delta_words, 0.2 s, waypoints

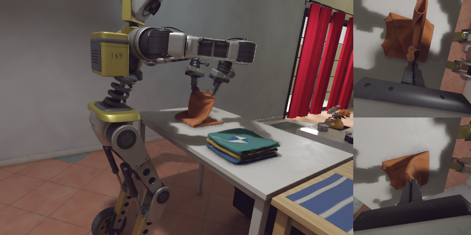R 205 190 1178, -28 95 12, -80 -17 -57, 4. L 114 191 1322, -1 95 -31, -86 -17 -49, 4. Base. Camera 1130, 2 28 96, 100 -6 0

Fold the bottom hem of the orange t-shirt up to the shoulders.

R tipaway 0 open 2 L up 1 tipaway 0 open 2 B500500500
